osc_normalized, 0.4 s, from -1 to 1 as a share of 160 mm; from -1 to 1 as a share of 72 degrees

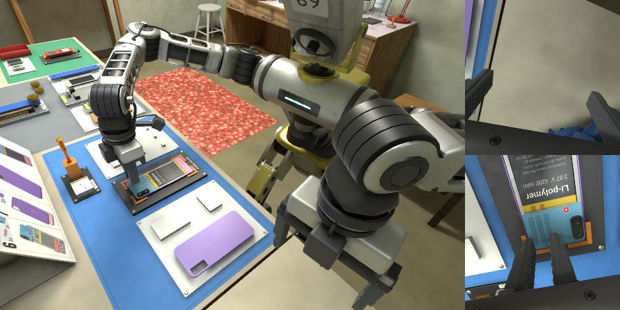R 480 -203 38, 0 0 -100, 12 99 0, 18. L 450 250 177, 0 0 -100, 0 100 0, 110. Base. Camera 661 275 523, -56 -49 -66, -68 73 4

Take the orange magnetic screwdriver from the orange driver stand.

[0.184, -0.434, 0.158, -0.001, 0.002, 0.001, 0.40, 0.000, 0.000, 0.000, 0.000, 0.000, 0.000, -1.00, 0.000, 0.000, 0.000]
